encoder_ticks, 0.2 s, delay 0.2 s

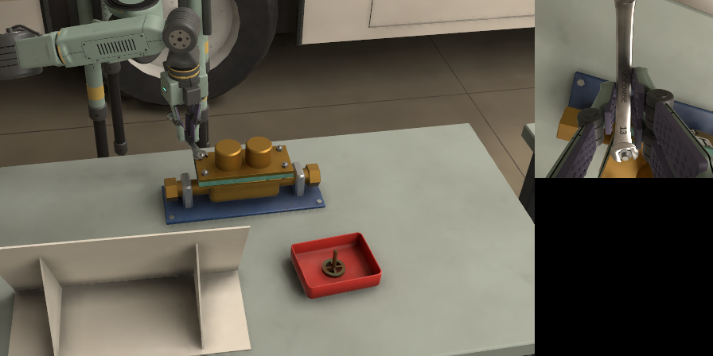R joints 42 106 -64 122 -63 102 -121, 553 139 120, 0 0 -100, -46 89 0, 13. Torso joints 604. Base. Camera 1891 253 1130, -76 4 -65, 2 100 3
2525,3248,1317,3438,1336,3214,676,13,604,0,0,2048

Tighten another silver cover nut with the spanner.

2514,3281,1302,3437,1350,3180,819,0,604,0,0,2048
